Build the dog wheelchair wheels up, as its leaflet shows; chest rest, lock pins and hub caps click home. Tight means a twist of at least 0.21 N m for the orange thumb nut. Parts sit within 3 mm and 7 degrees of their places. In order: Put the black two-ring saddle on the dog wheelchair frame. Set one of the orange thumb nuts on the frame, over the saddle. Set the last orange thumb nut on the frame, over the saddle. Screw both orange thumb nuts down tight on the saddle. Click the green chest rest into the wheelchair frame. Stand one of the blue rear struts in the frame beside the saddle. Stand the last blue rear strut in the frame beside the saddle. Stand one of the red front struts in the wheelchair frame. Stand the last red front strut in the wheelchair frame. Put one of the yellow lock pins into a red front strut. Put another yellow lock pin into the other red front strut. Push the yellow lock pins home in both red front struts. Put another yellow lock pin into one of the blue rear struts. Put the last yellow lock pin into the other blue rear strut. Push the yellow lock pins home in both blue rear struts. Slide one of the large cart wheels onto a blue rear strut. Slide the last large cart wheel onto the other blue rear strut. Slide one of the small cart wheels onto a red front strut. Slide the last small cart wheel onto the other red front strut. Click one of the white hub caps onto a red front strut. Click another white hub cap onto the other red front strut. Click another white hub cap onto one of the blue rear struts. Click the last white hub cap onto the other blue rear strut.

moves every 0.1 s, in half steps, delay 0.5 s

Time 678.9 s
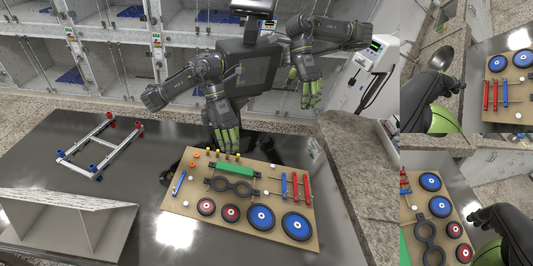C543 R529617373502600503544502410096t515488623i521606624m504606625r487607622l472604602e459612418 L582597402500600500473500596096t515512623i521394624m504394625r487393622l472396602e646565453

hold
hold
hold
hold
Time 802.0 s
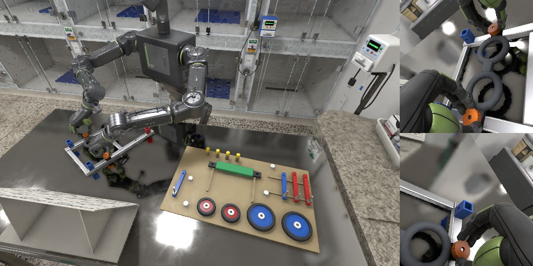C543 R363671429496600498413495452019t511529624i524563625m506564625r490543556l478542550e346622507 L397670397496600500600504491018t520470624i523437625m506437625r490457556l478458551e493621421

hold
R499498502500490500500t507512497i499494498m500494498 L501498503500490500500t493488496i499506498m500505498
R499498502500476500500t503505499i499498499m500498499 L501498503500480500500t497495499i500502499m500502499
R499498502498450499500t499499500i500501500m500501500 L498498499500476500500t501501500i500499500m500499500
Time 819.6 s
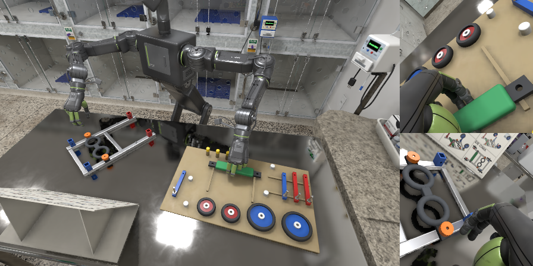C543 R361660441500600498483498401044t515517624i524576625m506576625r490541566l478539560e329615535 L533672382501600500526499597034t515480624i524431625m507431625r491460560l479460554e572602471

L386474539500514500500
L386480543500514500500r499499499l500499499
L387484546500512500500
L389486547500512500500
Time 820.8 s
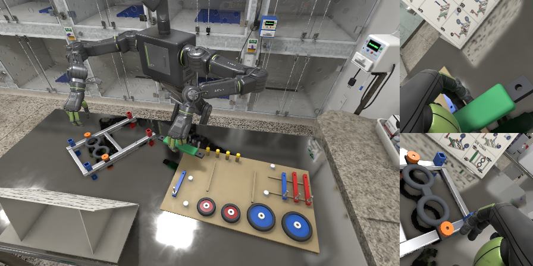C543 R361660441500600498483498401044t515517624i524576625m506576625r490541566l478539560e329615535 L470658404501600500550499587034t515480624i524431625m506431625r490457556l478458551e556609446

L392504557500514500500e384516450
L394508558500514500500e383516461
L395514561499514502500e382516471
L403520563499512502500e386516482
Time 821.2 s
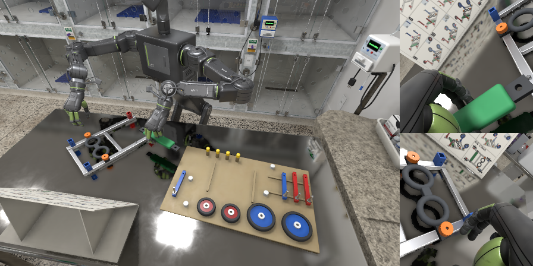C543 R361660441500600498483498401044t515517624i524576625m506576625r490541566l478539560e329615535 L445659416500600500558499582034t515480624i524431625m506431625r490457556l478458551e537612430

L414526559500512500500
L433528551500510500500
L459526537499508502500
L480516521
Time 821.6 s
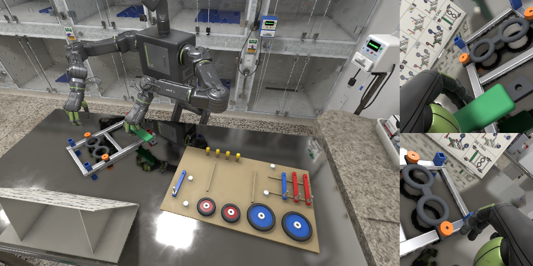C543 R360660441500600498483498402044t515517624i524576625m506576625r490541566l478539560e329615535 L419662430500600500567500574034t515480624i524431625m506431625r490457556l478458551e511615421

L495506509
hold
hold
hold
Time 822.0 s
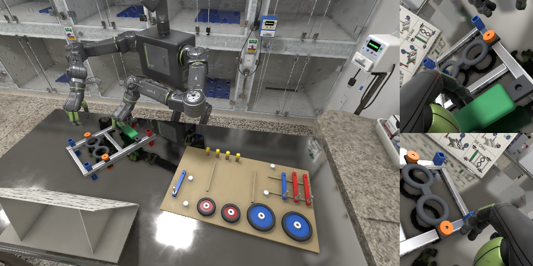C543 R360660441500600498483498402044t515517624i524576625m506576625r490541566l478539560e329615535 L406668440501600500572500569034t515480624i524431625m506431625r490457556l478458551e493620421

hold
hold
L504498500
hold
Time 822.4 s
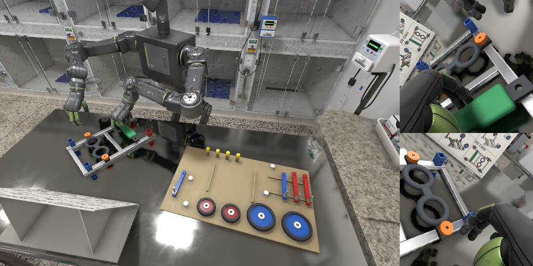C543 R360660441500600498483498402044t515517624i524576625m506576625r490541566l478539560e329615535 L405668440500600500572500569034t515480624i524431625m506431625r490457556l478458551e492621421

hold
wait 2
L500500500501500498500
L500504500499500497500
L499506502
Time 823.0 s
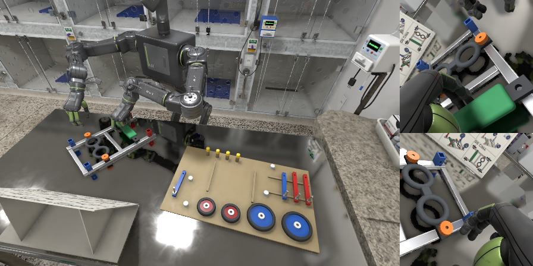C543 R360660441500600498483498402044t515517624i524576625m506576625r490541566l478539560e329615535 L406668440500600500572500569034t515480624i524431625m506431625r490457556l478458551e492621421

L498508504499500497500
L499508502
L501508503
L502508501
L502508501
L502508501
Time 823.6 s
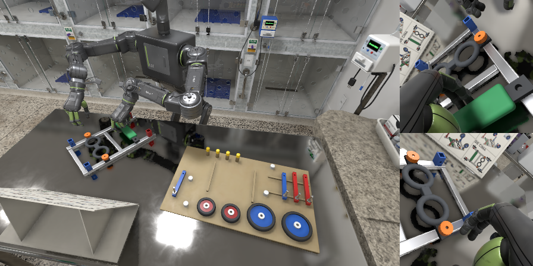C543 R360660441500600498483498402044t515517624i524576625m506576625r490541566l478539560e329615535 L405670440502600499572499569034t515480624i524431625m506431625r490457556l478458551e491621421

L502506501
L502504501
hold
hold
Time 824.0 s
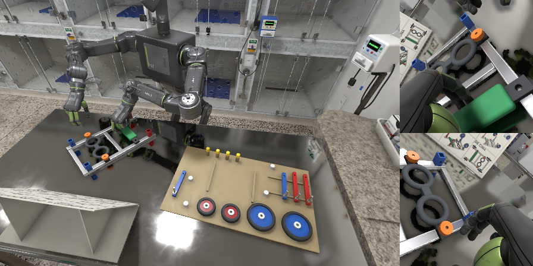C543 R360660441500600498483498401044t515517624i524576625m506576625r490541566l478539560e329615535 L405672440503600499572498569034t515480624i524431625m506431625r490457556l478458551e490623421

L502502501
L502504501
L504508502
L504512502498500499500
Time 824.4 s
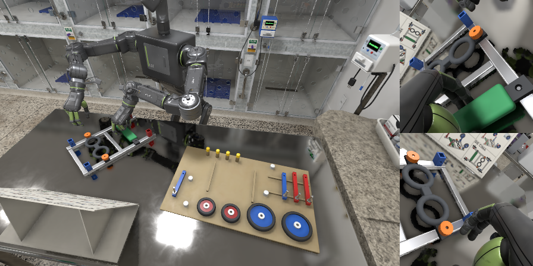C543 R360660441500600498483498402044t515517624i524576625m506576625r490541566l478539560e329615535 L405674440502600499572499569034t515480624i524431625m506431625r490457556l478458551e491623422

L504518502
L504520502
L504524502
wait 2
R497498501500506500500t500499500i500501500m500502500 L504512502t502474493i499512497m500511496
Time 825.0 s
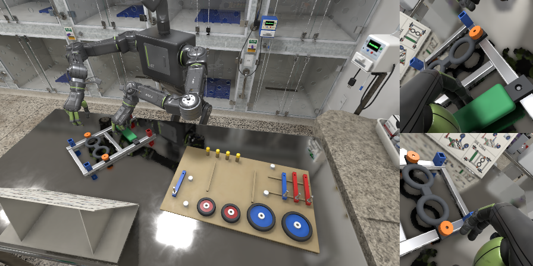C543 R360660441500600498483498402044t515517624i524576625m506576625r490541566l478539560e329615535 L405674440502600498572500569034t515481624i524432625m506431625r490457556l478458551e490624422

R494496504500514500500 L504502502t501489498i499505499m500505499e497496501
R489494508500524500500m500501500 L503500504498500499500t500501500i500499500m500499500e498494499
R486494511500534500500 L503500504t500502500i500497500m500497500
R483496512500540500500 L503494504499500502500t500504500i500495500m500495500
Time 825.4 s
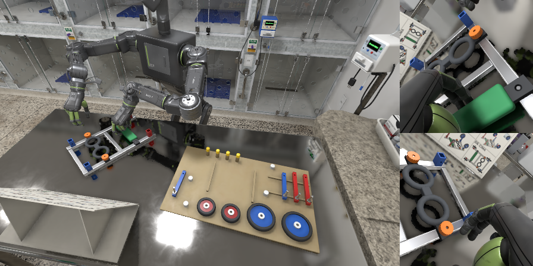C543 R360660441500600498483498401044t515517624i524576625m506576625r490541566l478539560e329615535 L405674440502600498572500569034t515481624i524432625m506432624r490457556l478458551e490624422

R482498513500542500500 L504484500499498502500t500512500i500484500m500484500r500502504l500500502
R480498512500542500500e505496487 L512468490500490500500t500510500i500486500m500486500r500501503l500501503
R479500510500542500500e505496485 L520456479500478500500t500505500m500491500r500502506l501503504
R479500510502542501500e504496484 L537452458499462502500t500499500r500500504l501502505
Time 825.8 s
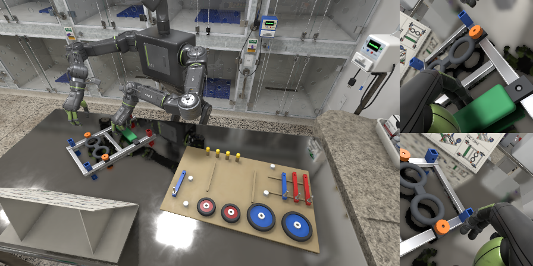C543 R357659442500600498466498406046t515516624i524577625m506578625r490541566l478539560e329615535 L405674440503600498572499569038t515483624i524430625m506430625r490457556l478458551e490623422

R480502512502542501500 L557458437499450502500r500500504l500500503
R480500512502542501500 L571468422502442501500r500500502l500500503e547486497
R481496511500542500500 L575476415502440501500r500500502e550482499
R481502511500540500500 L575488415500440500500e545488500
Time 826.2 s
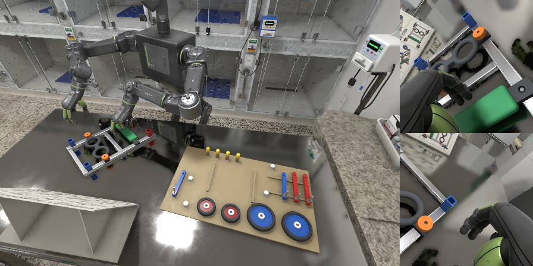C543 R353659445500600498441498419046t515516624i524577625m506578625r490541566l478539560e330615533 L406670438502600498568500573062t515493624i524416625m506416625r490458559l478459553e491620421

R484504510500536500500 L569494421498444499500r500500502l500500501
R487500509500528500500 L552496441498458499500r500501501
R492500507500518500500 L534498464500474500500r500501501
R497498505502508501500 L515498483500488500500
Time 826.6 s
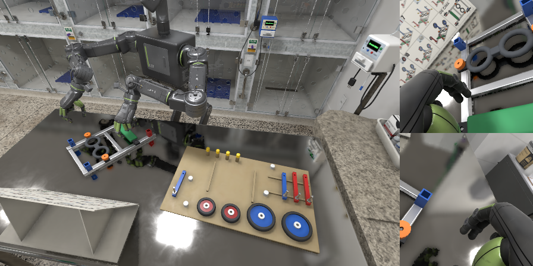C543 R348659447499600498418498443046t515516624i524577625m506578625r490541566l478539560e331614529 L419662424502600499535500594062t515492624i524415625m506415625r490459564l478461558e501617420

L506498496498496499500l501500500
R501498503500500500500
hold
L499498502
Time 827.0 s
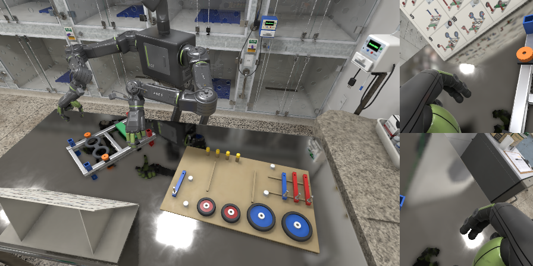C543 R345660449499600498407499464046t515516624i524577625m506578625r490541566l478539560e332615527 L432661408501600500499500600061t515492624i524415625m506415625r490459566l478461559e507617421

hold
B500502501
B501508505
B502517511
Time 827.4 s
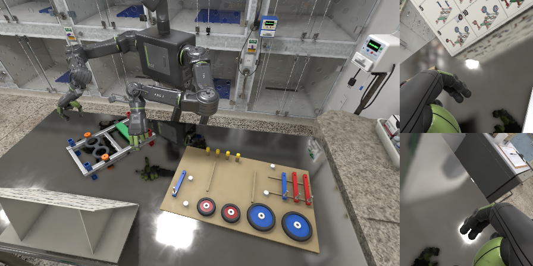C543 R345660449499600499406499466046t515516624i524577625m506578625r490541566l478539560e332615526 L433661407502600500495500600061t515492624i524415625m506415625r490460566l479461559e507617421

B503527517
B504535523
R509496496 B505543527
B505549531
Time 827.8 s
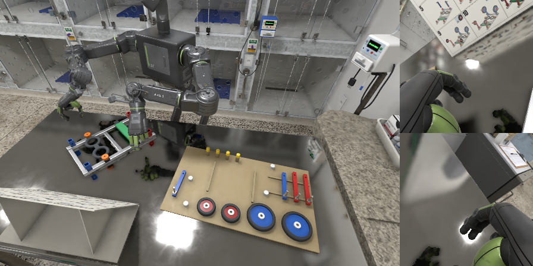C543 R345660448499600498406499466046t515516624i524577625m506578625r490541566l478539560e334615525 L434661406502600499495501600061t515492624i524415625m506415625r490460566l479461559e509617420

B506554534
B506558537
B506561539
B505563541
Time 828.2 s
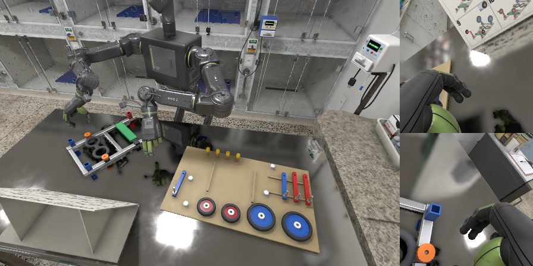C543 R364660431499600498409499459046t515516624i524577625m506578625r490541566l478539560e347615507 L455661395502600500488501599061t515492624i524415625m506415625r490460566l479461559e529617415

B506563541
B506562539
B506559538
B505555536
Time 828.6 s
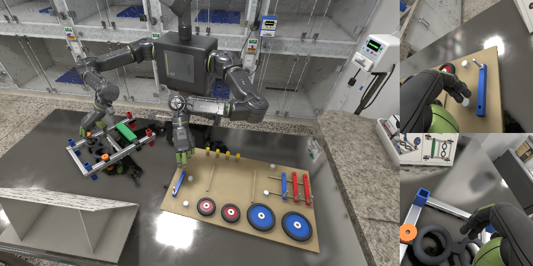C543 R396660406499600498414499450046t515516624i524577625m506578625r490541566l478539560e371615480 L491661381502600500477500597061t515492624i524415625m506415625r490460566l479461559e562617408

B505550532
B505544528
B504537523
B503529518
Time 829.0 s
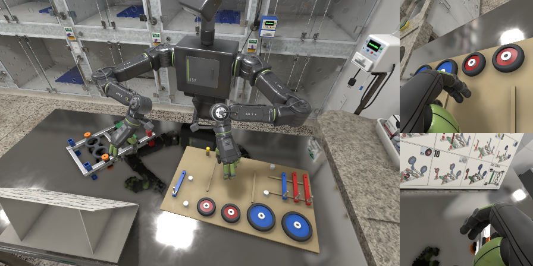C543 R440660381499600498421498438046t515516624i524577625m506578625r490541566l478539560e400615454 L537661369501600500464500593061t515492624i524415625m506415625r490460566l479461559e599617406

B502520513
B501510507
hold
hold
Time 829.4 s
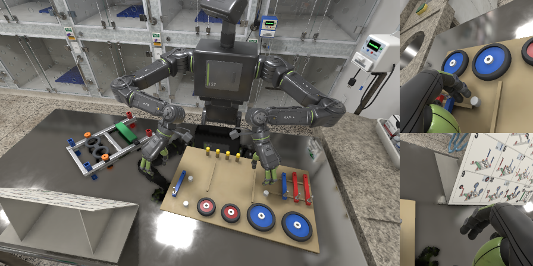C543 R466660370499600498426498433046t515516624i524577625m506578625r490541566l478539560e424615437 L563661365501600500457500590061t515492624i524415625m506415625r490460566l479461559e626617407

hold
hold
hold
hold
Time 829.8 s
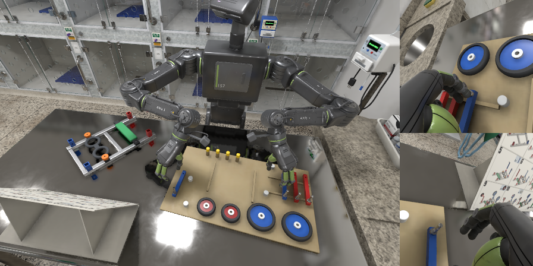C543 R474660367499600498428498431046t515516624i524577625m506578625r490541566l478539560e431615433 L572661364501600500455500589061t515492624i524415625m506415625r490460566l479461559e633617407

hold
hold
R500498500500510500500 L502494501500492500500t500495500i500506500m500504500
R504496497500522500500 L505492498500484500500m500505500
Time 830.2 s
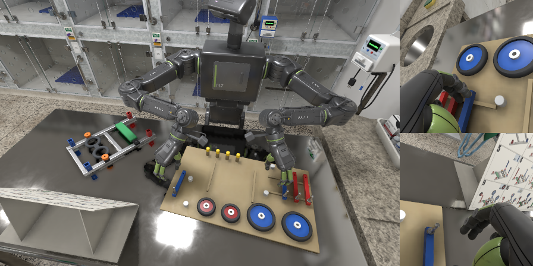C543 R473660367500600498428499431046t515516624i524577625m506578625r490541566l478539560e431615433 L571661364502600500455500589061t515492624i524415625m506415625r490460566l479461559e633617408

R508498493501536498500 L513488493500472500500t500495500i500505500m500505500e489482490
R511498488501548498500e546482463 L518486491499462502500t501500500i500501500m500500501e484464487
R512498486500556500500e555460458 L521486490499454502500t501493500i500504500m500503500r500500499l500500499e480458486
R511498488500560500500e559454458 L522486489500452500500t500498500i500501500r500500501l500500501e478460486
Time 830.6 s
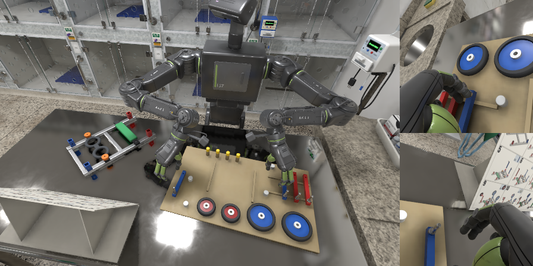C543 R473660367500600498426499433046t515516624i524577625m506578625r490541566l478539560e431615432 L571661364502600500453500588059t515490624i524416625m506416625r490460566l479461559e633617408

R511502488503562499500e563462460 L524488488500452500500t500490499i500505500m500506499r500500499l500500499e478464486
R509502487501560498500e540482478 L522490487499452502500t499501500i500499500m500501500r500500501l500500501e479462489
R508504488500558500500e565466470 L522494489499454502500i500499500e477462493
R507508490502554501500e569464475 L518498491500458500500e479472492
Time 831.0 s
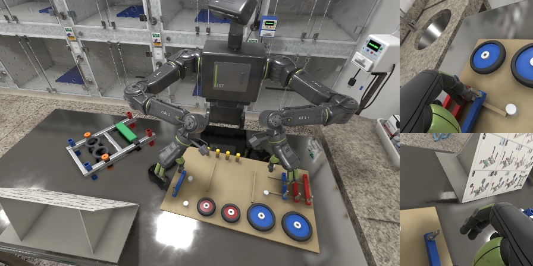C543 R475660364500600499408499462046t515516624i524577625m506578625r490541566l478539560e441611424 L575658362500600500431500572050t515486624i524422625m506420625r490460566l479461559e630610405

R506500492500542500500e553482480 L514498494500468500500e480478494
R503504499500526500500e532498490 L508502497500480500500e487488495
R499502502500512500500 L503500499500490500500
hold
